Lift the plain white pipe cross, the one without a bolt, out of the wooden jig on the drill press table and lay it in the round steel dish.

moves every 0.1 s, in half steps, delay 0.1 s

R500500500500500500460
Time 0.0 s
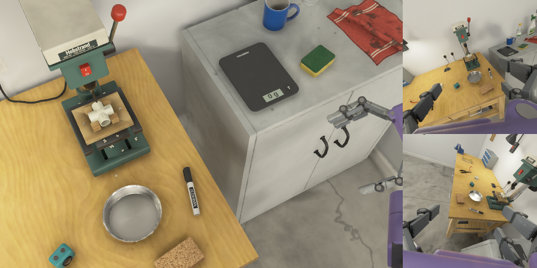C561 R565690344416551484473484595128e639725401 L492675260467537587594509532128e505728169

R489506509497500503460
R474516525494498508460
R457530542488498511460
R441540552486500514465
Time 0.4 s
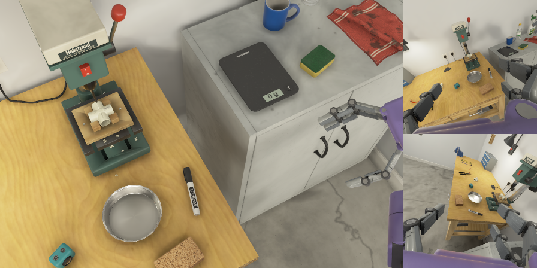C561 R561693347414548482472487595104e640730400 L492675259467537587594509532128e505728169

R430544556486502517500
R421544554487506515500
R418544549491510514500
R414542543494514510500
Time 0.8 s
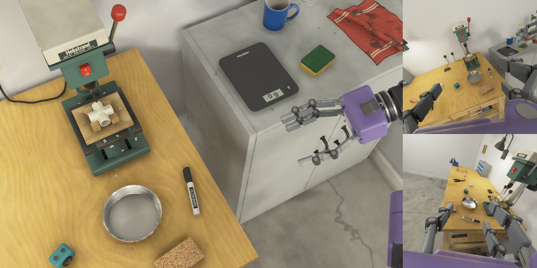C561 R545703359409536479475494597078e642749395 L492675260467537587594509532128e505728169

R411540538495516509500
R408540532498520506500
R404540527500524503500
R403536523500526500500
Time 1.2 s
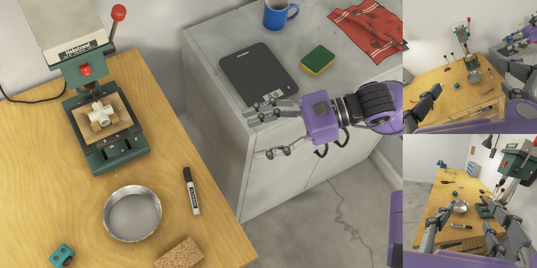C561 R524712367405531489488496599078e640753394 L492675260467537587594509532128e505728169

R402534520501528498500
R402532517504530495500
R409528512505530494500
R417522509504528493500
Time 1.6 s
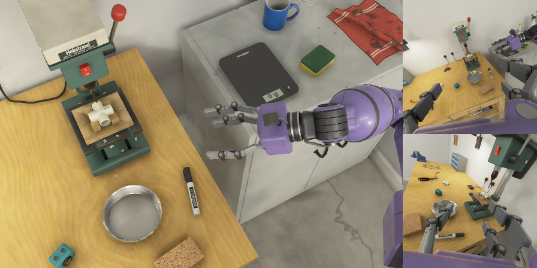C561 R502720371406534510508494600078e627741401 L492675260467537587594509532128e505728169

R428516508504524493500
R440512512505522494500
R443512515504522493500e403500497
R437512513502524491500e375542484
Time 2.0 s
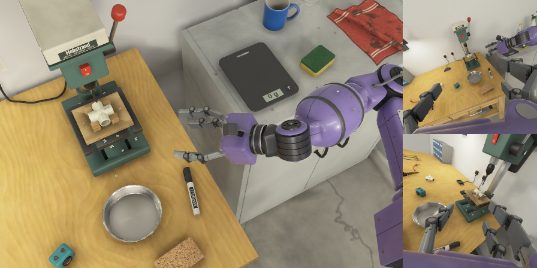C561 R487724374412538528526490596078e609723405 L492675260467537587594509532128e505728169

R426514511503528490500e364532475
R417514512505530488500e363520464
R416512513503532487500e365518452
R416512516502534486500e373504446
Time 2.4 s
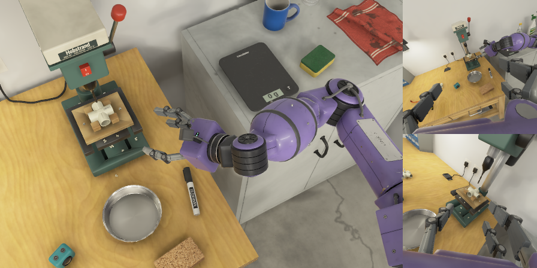C561 R470727377423545546545485588078e581730400 L491675260467537587594509532128e505728169

R418510520502534486500e389470449
R419508526500534487500e402442449
R422504531499534489500e416438448
R426502535496532489500e421438442
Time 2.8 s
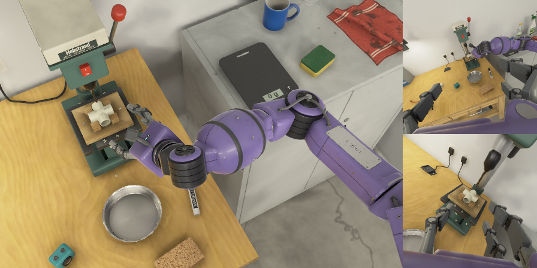C561 R452729382444552564564478574078e555725388 L491675260467537587594509532128e505728169

R435502534496528489500e435444443
R453500528498520493500e452456455
R472498521497512497500e472468471
R487500513498506499500e492478488
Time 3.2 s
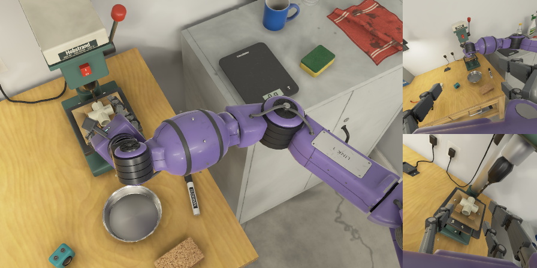C561 R439730388461557572575474561078e540713376 L491675260467537587594509532128e505728169

Re500484497
R499502502
R499502502499500502500
R499502502
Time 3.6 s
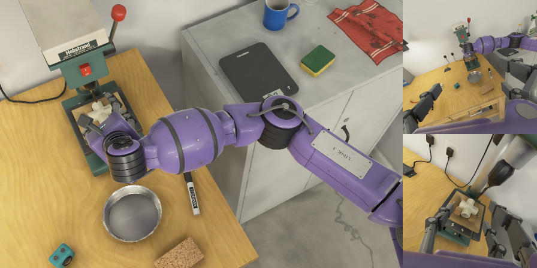C561 R438730389462557573576474560078e539709374 L492675260467536587594509532128e505728169

hold
R499502504
R493512515
R484524528
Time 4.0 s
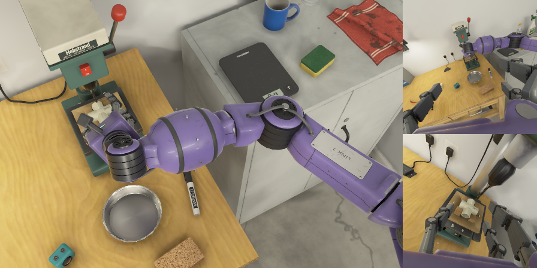C561 R437730390462557573576475560078e539710374 L492675260467536587594509532128e505728169

R480530536
R480530536
R484526531500500500500
R488520524
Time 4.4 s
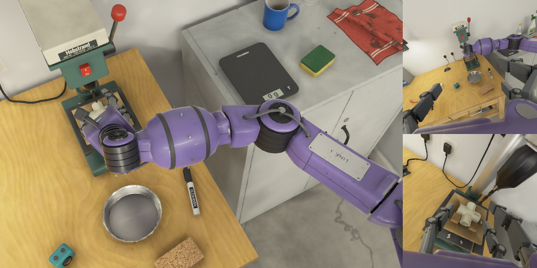C561 R433736398463557573576475559078e538712373 L492675260467537587594509532128e505728169

R490514518
R493512515
hold
hold
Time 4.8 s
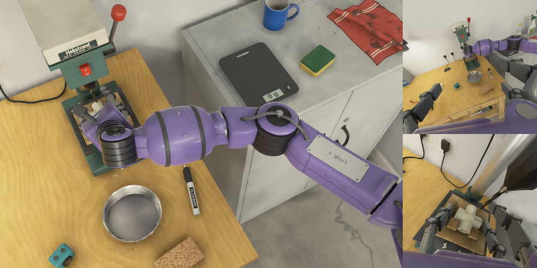C561 R431740402463558573576475559078e537714372 L492675260467537587594509532128e505728169

hold
hold
R499500502500500500476
hold
hold
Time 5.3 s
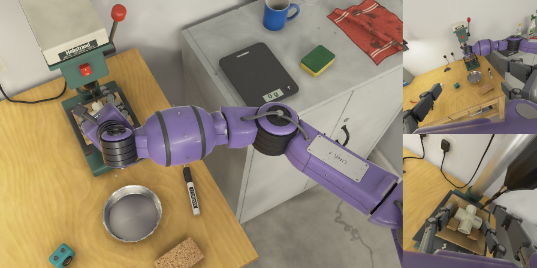C561 R431740402462557573576475559078e537714372 L492675260467537587594509532128e505728169

hold
hold
hold
hold
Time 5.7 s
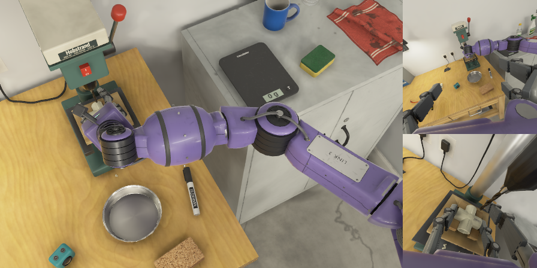C561 R431739402462557573576475559061e537714372 L492675260467537587594509532128e505728169

hold
R500490500500500500490
R500480500
R500472500
R501474496
R506480490
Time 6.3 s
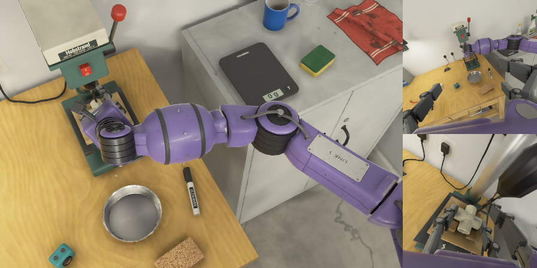C561 R431736402462557573576475559061e537712372 L492675260467537587594509532128e505728169

R512486479
R523492457
R533496436
R540498421e508482509
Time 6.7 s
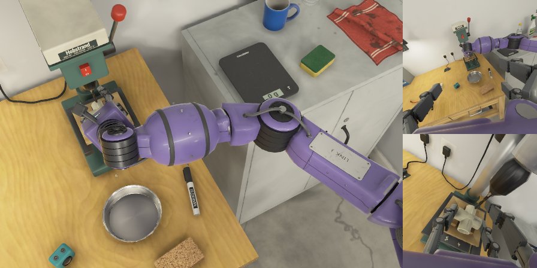C561 R434732396462557573576475560061e538711373 L491675260467537587594509532128e505728169

R545502412498498499500e508470509
R548506412498490496500e518470515
R544510417498480496500
R531518435498472496500
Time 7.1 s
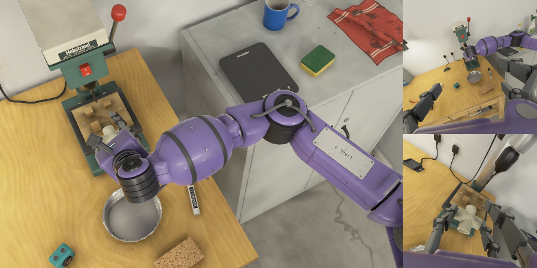C561 R444733377459557571574475563061e541706376 L491675260467537587594509532128e505728169

R521528453497468495500
R514524465495466496500
R514524467497464497500
R514522467497464497500
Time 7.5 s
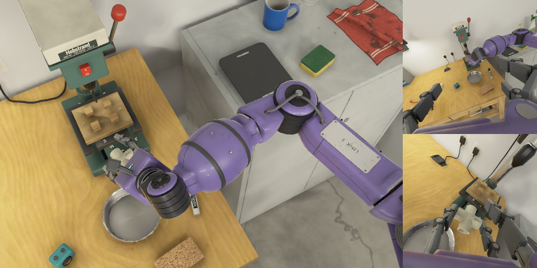C561 R449737365445559559556474578061e548707383 L491675260467536587594509532128e505728169

R513522466498464496500
R511522468498464496500
R511524468497466497500
R514522467497466497500
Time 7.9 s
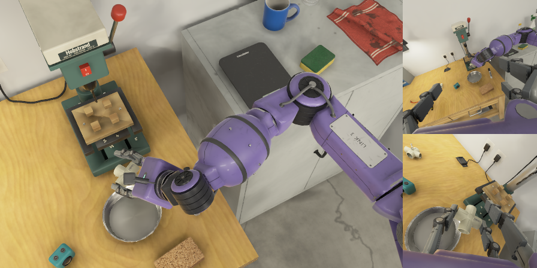C561 R452742358433561541532474591061e556709389 L492675260467536587594509532128e505728169

R514522467498464496500
R514520467498464499500
R514520467498466499500
R514520470497468497500
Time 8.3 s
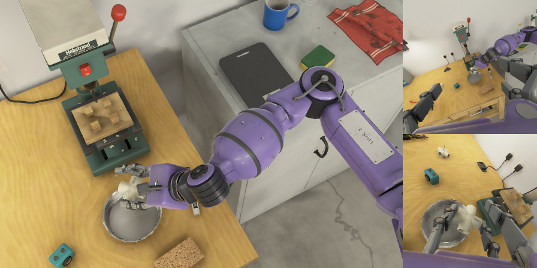C561 R455747350425563521506475597061e564710394 L492675260467536587594509532128e505728169

R512518473497470497500
R508512481498478499500
R505506488498486499500
R502504494
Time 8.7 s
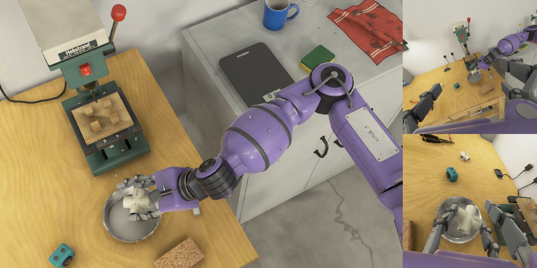C561 R458751345423564504485476596061e569710397 L492675260467536587594509532128e505728169

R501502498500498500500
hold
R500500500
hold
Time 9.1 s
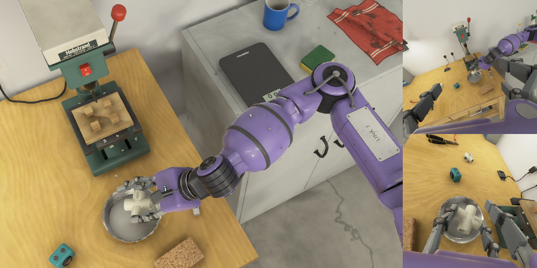C561 R458751344423564501482476595061e570710397 L492675260467537587594509532128e505728169

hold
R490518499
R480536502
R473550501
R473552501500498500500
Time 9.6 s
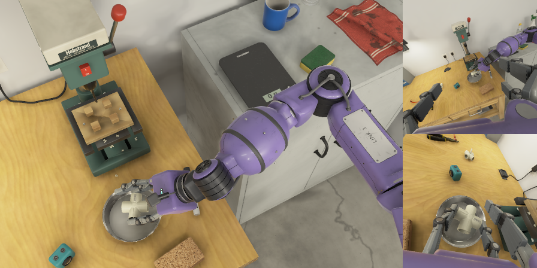C561 R455756344423564501482476595061e568713396 L492675260467537587594509532128e505728169

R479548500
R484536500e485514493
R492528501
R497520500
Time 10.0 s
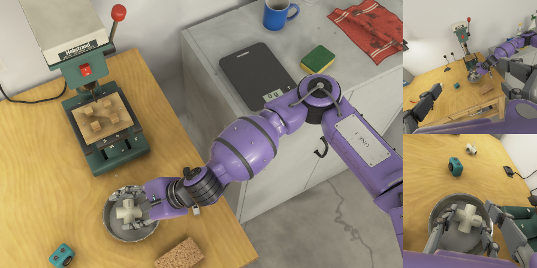C561 R451766344424565501481476595060e565718394 L491675260467537587594509532128e505728169

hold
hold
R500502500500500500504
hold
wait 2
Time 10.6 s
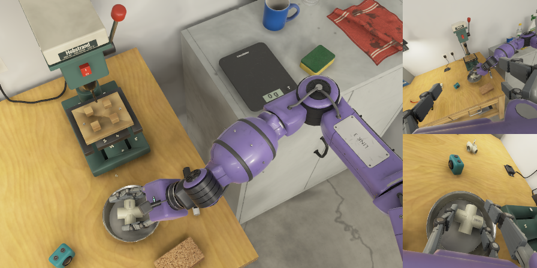C561 R450768344423564501481476595059e564719394 L492675260467537587594509532128e505728169

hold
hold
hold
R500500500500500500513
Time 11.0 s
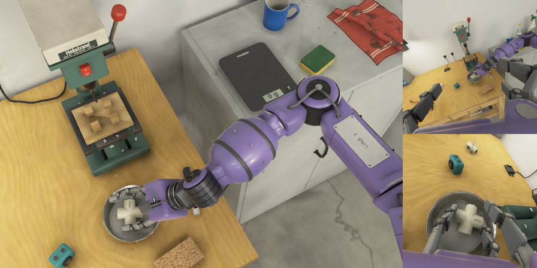C561 R450768344423564501481476595059e564720394 L492675260467537587594509532128e505728169

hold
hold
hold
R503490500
